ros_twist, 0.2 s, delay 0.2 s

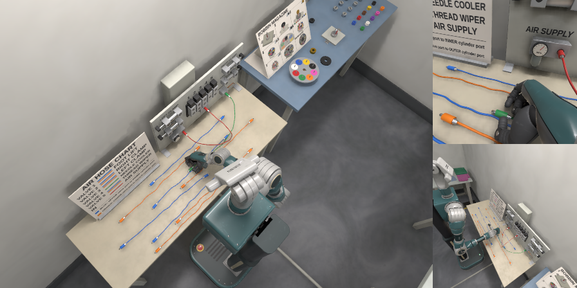R 404 -109 6, 1 53 -85, 100 -3 -1, 9, tips 18 30 106, 18 64 107, 6 43 74, -10 40 66, -22 39 60. Base. Camera -30 269 1702, 23 -31 -92, -73 -68 4

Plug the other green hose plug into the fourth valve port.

twist: {linear: {x: -0.001, y: 0.001, z: -0.003}, angular: {x: 0.00, y: 0.00, z: 0.00}}
gripper: {position: 0.009}
thumb: {thumb_x: 0.000, thumb_y: 0.000, thumb_z: 0.000}
index: {index_x: 0.000, index_y: 0.000, index_z: 0.000}
middle: {middle_x: 0.000, middle_y: 0.000, middle_z: 0.000}
ring: {ring_x: 0.000, ring_y: 0.000, ring_z: 0.000}
little: {little_x: 0.000, little_y: 0.000, little_z: 0.000}
cmd_vel: {linear: {x: 0.000, y: 0.000}, angular: {z: 0.00}}
